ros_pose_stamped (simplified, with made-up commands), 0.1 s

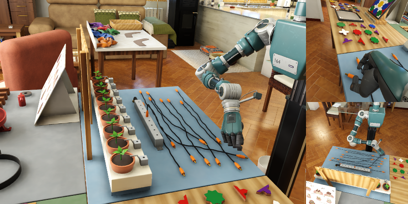R 372 166 844, -27 24 -93, 67 74 0, 10, tips 18 30 106, 17 65 108, 6 43 74, -10 40 66, -21 39 60. Base. Camera 998 841 1414, -32 -85 -42, -94 33 5
pose: {position: {x: 0.3722, y: 0.1663, z: 0.8436}, orientation: {x: -0.352, y: -0.917, z: -0.066, w: 0.175}}
gripper: {position: 0.0096}
thumb: {thumb_x: 0.0178, thumb_y: 0.0296, thumb_z: 0.1065}
index: {index_x: 0.0175, index_y: 0.0650, index_z: 0.1076}
middle: {middle_x: 0.0064, middle_y: 0.0435, middle_z: 0.0744}
ring: {ring_x: -0.0098, ring_y: 0.0397, ring_z: 0.0665}
little: {little_x: -0.0214, little_y: 0.0386, little_z: 0.0598}
base: {forward: 0.0000, left: 0.0000, turn_left: 0.000}

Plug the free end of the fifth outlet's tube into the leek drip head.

pose: {position: {x: 0.3706, y: 0.1674, z: 0.8236}, orientation: {x: -0.350, y: -0.914, z: -0.073, w: 0.192}}
gripper: {position: 0.0097}
thumb: {thumb_x: 0.0178, thumb_y: 0.0295, thumb_z: 0.1065}
index: {index_x: 0.0176, index_y: 0.0649, index_z: 0.1076}
middle: {middle_x: 0.0063, middle_y: 0.0435, middle_z: 0.0746}
ring: {ring_x: -0.0099, ring_y: 0.0399, ring_z: 0.0657}
little: {little_x: -0.0211, little_y: 0.0386, little_z: 0.0599}
base: {forward: -0.0001, left: 0.0000, turn_left: 0.000}
